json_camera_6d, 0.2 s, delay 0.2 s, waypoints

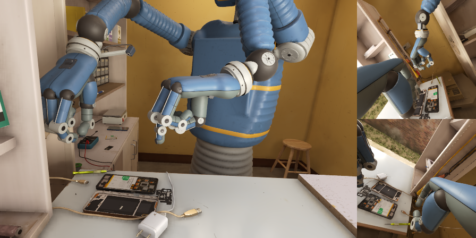R -266 49 582, -6 96 28, -20 26 -95, 4, tips 30 53 176, 32 96 178, 11 70 120, -18 65 106. L -40 46 568, -46 89 9, 82 38 42, 0, tips 37 -71 129, 32 -77 198, 10 -70 120, -18 -65 107. Camera 333, 6 -96 -26
{"right": {"position": [-0.266, 0.049, 0.582], "rotation": [0.979, 0.107, -0.174, -0.197, 0.261, -0.945], "gripper": 0.004, "thumb": [0.030, 0.053, 0.176], "index": [0.032, 0.096, 0.178], "middle": [0.011, 0.070, 0.120], "ring": [-0.018, 0.065, 0.106]}, "left": {"position": [-0.040, 0.046, 0.568], "rotation": [-0.334, -0.265, 0.904, 0.825, 0.382, 0.417], "gripper": 0.000, "thumb": [0.037, -0.071, 0.129], "index": [0.032, -0.077, 0.198], "middle": [0.010, -0.070, 0.120], "ring": [-0.018, -0.065, 0.107]}}

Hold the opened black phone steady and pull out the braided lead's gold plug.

{"right": {"position": [-0.266, 0.047, 0.583], "rotation": [0.979, 0.106, -0.176, -0.198, 0.270, -0.942], "gripper": 0.005, "thumb": [0.029, 0.053, 0.176], "index": [0.032, 0.097, 0.179], "middle": [0.011, 0.070, 0.119], "ring": [-0.018, 0.065, 0.106]}, "left": {"position": [-0.040, 0.045, 0.569], "rotation": [-0.334, -0.264, 0.905, 0.825, 0.383, 0.417], "gripper": 0.000, "thumb": [0.037, -0.071, 0.128], "index": [0.032, -0.076, 0.198], "middle": [0.010, -0.070, 0.120], "ring": [-0.018, -0.065, 0.107]}}
